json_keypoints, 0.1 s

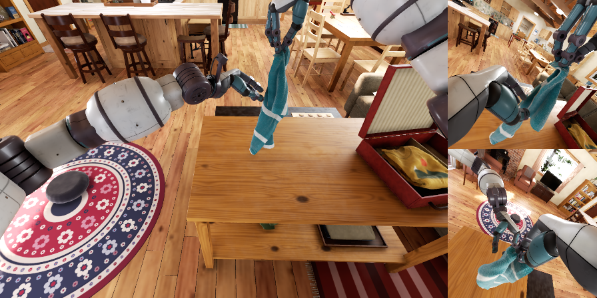R 825 -172 1262, 0 1 -100, 19 98 1, 0, tips 21 49 154, 31 63 155, 7 62 154. L 796 -118 1119, -1 -87 -50, -100 1 -1, 23, tips 21 -36 153, 30 -80 155, 6 -80 154. Base. Head 0 45. Camera 195 0 1449, 71 0 -71, 0 -100 0
{"right": {"points": [824.9, -172.9, 1381.7, 823.4, -181.7, 1261.7, 827.2, -162.1, 1261.8], "thumb": [21.3, 48.5, 153.9], "index": [31.5, 62.9, 155.1], "middle": [6.6, 61.6, 153.8]}, "left": {"points": [797.0, -14.1, 1178.2, 774.9, -118.0, 1118.4, 817.9, -118.4, 1118.6], "thumb": [21.5, -36.3, 153.5], "index": [30.0, -79.6, 154.9], "middle": [5.9, -79.7, 154.5]}, "base": [0.0, 0.0, 0.000], "head": [-0.002, 0.785]}

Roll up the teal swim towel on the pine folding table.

{"right": {"points": [824.9, -173.0, 1381.9, 823.3, -182.0, 1261.9, 827.2, -162.1, 1262.0], "thumb": [26.4, 86.2, 136.3], "index": [27.6, 37.4, 142.7], "middle": [6.8, 50.7, 147.7]}, "left": {"points": [794.9, -24.1, 1174.2, 773.2, -128.0, 1114.4, 815.6, -128.4, 1114.6], "thumb": [21.3, -37.0, 153.2], "index": [30.0, -80.1, 154.8], "middle": [5.9, -79.4, 153.9]}, "base": [0.0, -0.2, 0.000]}
